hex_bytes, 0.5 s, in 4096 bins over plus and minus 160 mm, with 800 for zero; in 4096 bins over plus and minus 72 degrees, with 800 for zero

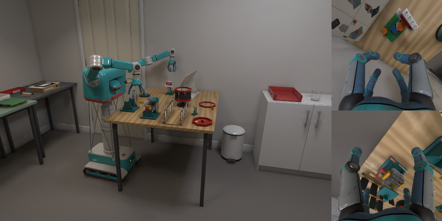R -230 489 1729, -1 100 0, 32 0 95, 126, tips 0 -73 123, 72 0 123, 0 72 123, -72 0 123. L 70 461 2602, -1 100 0, -42 0 -91, 45, tips 0 29 123, 29 0 123, 0 -29 123, -29 0 123. Base. Camera 714, 0 34 94, 100 0 0

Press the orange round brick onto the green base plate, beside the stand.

8008008008008008000008008008008008008008008008008008008007BE7E372C7FB807801A4A800800800800800800800800800800800800800800800
